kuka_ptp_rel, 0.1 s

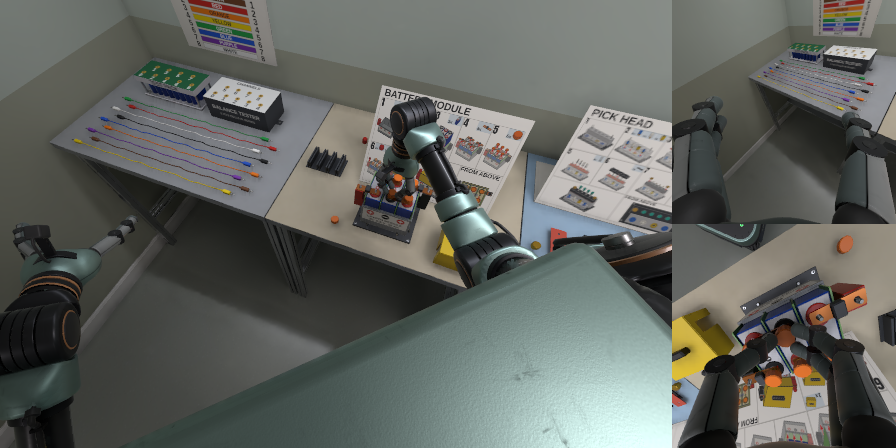R joints 19 20 89 20 -108 -23, 504 -358 163, 0 0 -100, 92 39 0, 14, tips 0 -16 145, 12 16 146, -12 14 146. L joints -13 17 136 0 -55 92, 530 282 348, 93 4 -37, -5 -97 -25, 126, tips 0 75 145, 12 -74 147, -12 -74 147. Torso joints 935. Base. Camera 115 -26 801, 47 -20 -86, -39 -92 0

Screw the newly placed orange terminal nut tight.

R: PTP_REL {A1 0.04, A2 -0.07, A3 -0.13, A4 -0.03, A5 -0.02, A6 12.08}
R: GRIP(0.2)
